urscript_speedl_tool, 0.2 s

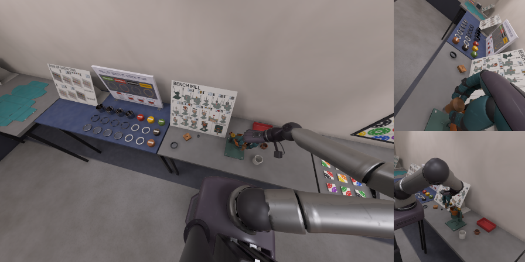R 260 658 301, -6 100 1, -94 -6 33, 18, tips 16 31 124, 25 64 126, 7 64 125, -10 43 56, -22 42 51. Base. Camera 1716, 0 85 52, 100 0 0

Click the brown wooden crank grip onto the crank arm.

speedl(in_tool([0.002, 0.001, 0.007, 0.00, -0.13, -0.01]), a=5)
rq_move(247)
set_thumb([0.000, 0.000, 0.000])
set_index([0.000, 0.000, 0.000])
set_middle([0.000, 0.000, 0.000])
set_ring([0.000, 0.000, 0.000])
set_little([0.000, 0.000, 0.000])
set_base([0.000, 0.000, 0.00])
